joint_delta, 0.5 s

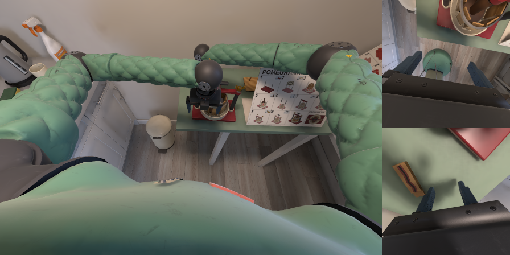R joints 79 15 -104 81 -99 72 15, 806 87 46, 0 0 -100, -81 59 0, 56. L joints 66 35 -82 136 66 -101 103, 496 31 205, 10 1 -99, 11 -99 0, 110. Torso joints 835. Base. Camera 131 14 716, 47 9 -88, 19 -98 0

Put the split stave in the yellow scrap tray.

R507473489427542569432500 L500501500500500501499500 B500500500
